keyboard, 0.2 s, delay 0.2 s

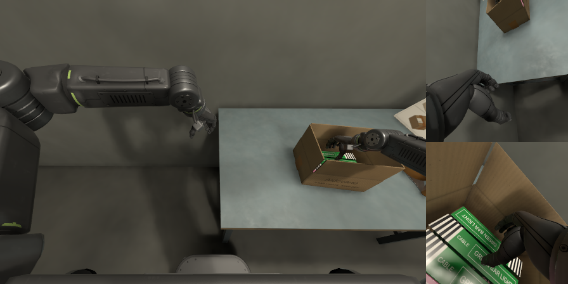R 520 556 406, -1 100 -7, 3 7 100, 59, tips 13 2 105, 18 73 105, 4 75 105, -10 73 102, -24 75 92. L -41 382 359, -32 95 1, -77 -25 -59, 56, tips 12 -5 105, 17 -73 106, 4 -74 105, -11 -74 102, -23 -75 91. Base. Head 0 50. Camera 648, 0 77 64, 100 0 0

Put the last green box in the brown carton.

R> a1 r43 s7 i1 x1 middle -1 -4 0
